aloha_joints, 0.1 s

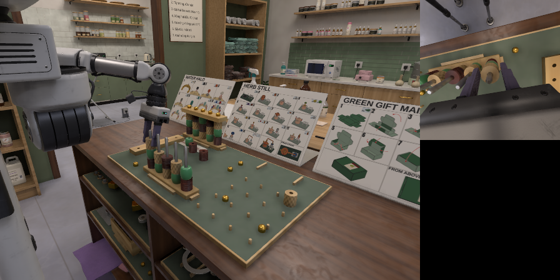R joints -89 107 87 131 65 93 139, 515 135 132, -26 0 -97, -1 100 0, 42. Torso joints 605. Base. Camera 137 -560 431, 64 68 -36, 73 -69 1
[-1.559, 1.868, 1.514, 2.282, 1.139, 1.617, 2.428, 0.39, 0.605, 0.000, 0.000, 0.000]

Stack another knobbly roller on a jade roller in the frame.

[-1.559, 1.868, 1.512, 2.283, 1.138, 1.617, 2.427, 0.43, 0.605, 0.000, 0.000, 0.000]
